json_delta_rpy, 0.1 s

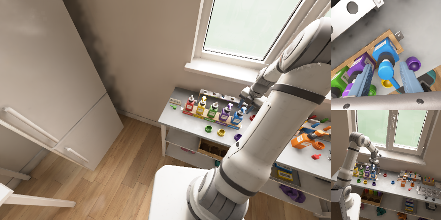R 518 -233 163, 0 0 -100, -71 -71 0, 45. Base. Camera -2 159 750, 61 7 -79, 12 -99 0

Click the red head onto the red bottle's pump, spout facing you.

{"arm": {"position": {"x": 0.0, "y": 0.0, "z": 10.0}}}
